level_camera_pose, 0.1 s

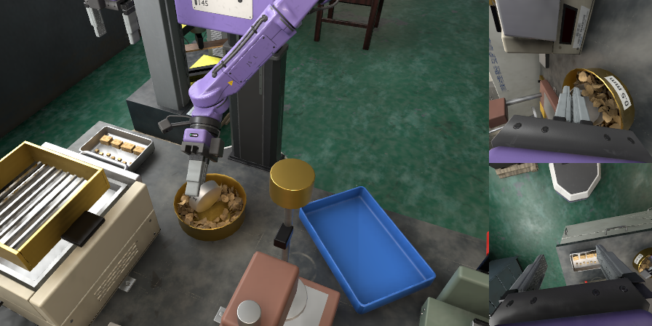R -325 422 892, 0 100 0, 91 0 -42, 94. L -120 597 527, -15 57 -81, 23 82 53, 6. Camera 668, -2 70 71, 100 3 0
R419605473500600500591500458094 L470649382485557419523582553006

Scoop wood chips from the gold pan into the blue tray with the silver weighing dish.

L471649381478559422512581558000
